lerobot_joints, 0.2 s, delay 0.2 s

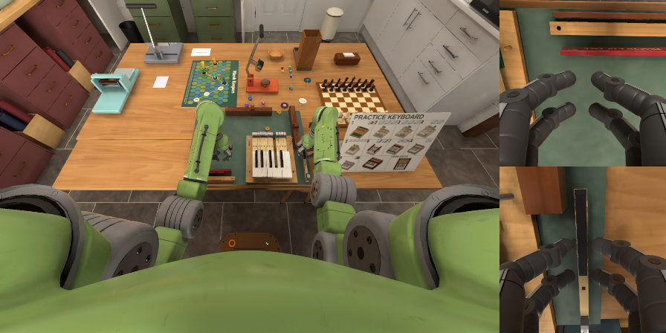R joints 11 -2 67 26 144 111 -136, 542 -286 841, 0 0 -100, -1 -100 0, 17, tips 18 -16 147, 18 17 147, -18 16 147, -18 -16 147. L joints -10 -23 81 51 53 -139 -27, 475 126 929, 1 1 -100, 1 100 1, 14, tips 19 15 147, 18 -15 147, -18 -15 146, -18 15 146. Torso joints 744. Base. Head 0 63. Camera 96 -1 1570, 45 0 -89, 0 -100 0
{"right_j1.pos": 10.8, "right_j2.pos": -1.6, "right_j3.pos": 66.8, "right_j4.pos": 25.8, "right_j5.pos": 143.9, "right_j6.pos": 111.1, "right_j7.pos": -136.2, "right_grip.pos": 14, "right_thumb_x.pos": 18.1, "right_thumb_y.pos": -16.5, "right_thumb_z.pos": 146.8, "right_index_x.pos": 18.4, "right_index_y.pos": 16.7, "right_index_z.pos": 146.5, "right_middle_x.pos": -18.4, "right_middle_y.pos": 16.4, "right_middle_z.pos": 146.5, "right_ring_x.pos": -18.4, "right_ring_y.pos": -16.4, "right_ring_z.pos": 146.5, "left_j1.pos": -10.5, "left_j2.pos": -22.7, "left_j3.pos": 80.6, "left_j4.pos": 50.9, "left_j5.pos": 52.9, "left_j6.pos": -139.1, "left_j7.pos": -27.0, "left_grip.pos": 11, "left_thumb_x.pos": 18.5, "left_thumb_y.pos": 15.4, "left_thumb_z.pos": 146.6, "left_index_x.pos": 18.4, "left_index_y.pos": -14.8, "left_index_z.pos": 146.6, "left_middle_x.pos": -18.4, "left_middle_y.pos": -14.7, "left_middle_z.pos": 146.2, "left_ring_x.pos": -18.4, "left_ring_y.pos": 14.7, "left_ring_z.pos": 146.4, "t1.pos": 743.9, "forward.pos": 0.0, "left.pos": 0.0, "turn_left.pos": 0.0, "pan.pos": 0.0, "tilt.pos": 63.1}

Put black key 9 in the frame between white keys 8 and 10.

{"right_j1.pos": 10.8, "right_j2.pos": -1.4, "right_j3.pos": 65.4, "right_j4.pos": 26.0, "right_j5.pos": 144.7, "right_j6.pos": 109.5, "right_j7.pos": -135.4, "right_grip.pos": 14, "right_thumb_x.pos": 18.1, "right_thumb_y.pos": -16.7, "right_thumb_z.pos": 146.9, "right_index_x.pos": 18.4, "right_index_y.pos": 17.0, "right_index_z.pos": 146.6, "right_middle_x.pos": -18.4, "right_middle_y.pos": 16.7, "right_middle_z.pos": 146.6, "right_ring_x.pos": -18.4, "right_ring_y.pos": -16.7, "right_ring_z.pos": 146.6, "left_j1.pos": -10.5, "left_j2.pos": -22.7, "left_j3.pos": 80.6, "left_j4.pos": 50.9, "left_j5.pos": 52.9, "left_j6.pos": -139.1, "left_j7.pos": -27.0, "left_grip.pos": 11, "left_thumb_x.pos": 18.5, "left_thumb_y.pos": 15.0, "left_thumb_z.pos": 146.8, "left_index_x.pos": 18.4, "left_index_y.pos": -14.7, "left_index_z.pos": 146.7, "left_middle_x.pos": -18.4, "left_middle_y.pos": -14.4, "left_middle_z.pos": 146.1, "left_ring_x.pos": -18.4, "left_ring_y.pos": 15.2, "left_ring_z.pos": 146.7, "t1.pos": 743.9, "forward.pos": -0.1, "left.pos": 0.0, "turn_left.pos": 0.0, "pan.pos": 0.0, "tilt.pos": 62.9}
